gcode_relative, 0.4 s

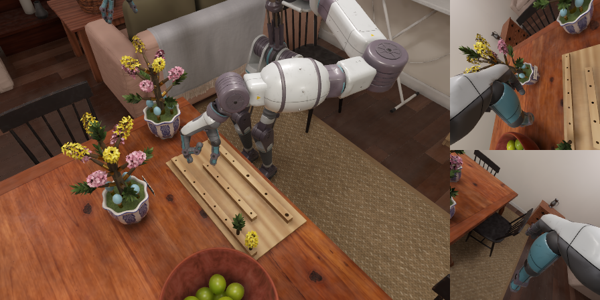R 468 -504 1114, 0 0 -100, 100 0 0, 119, tips 21 -14 152, 30 130 154, 6 130 155. L 722 412 1082, 20 31 -93, -57 81 15, 35, tips 21 -20 153, 21 -96 155, 9 -54 93. Base. Camera 1083 948 1866, -42 -50 -76, -75 66 -1

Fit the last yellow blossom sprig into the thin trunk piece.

T2 G91 G1 X9.0 Y84.5 Z-43.5 A-3.6 B-0.4 C8.1 S34.4
